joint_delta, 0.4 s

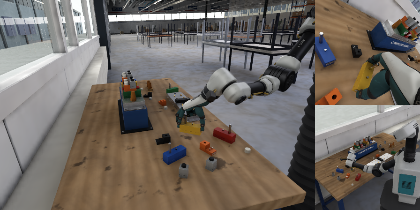R joints 40 11 56 -24 -78 63, 589 -430 947, 0 0 -100, 38 -93 0, 80, tips 15 1 125, 24 97 127, 6 96 125, -10 40 59, -21 40 54. Torso joints 448. Base. Camera 1155 8 1327, -62 -69 -37, -74 67 -4

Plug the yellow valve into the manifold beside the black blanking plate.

R408450748550447278485t503547493i499477502m500476497r500501497l500501498 B500500500
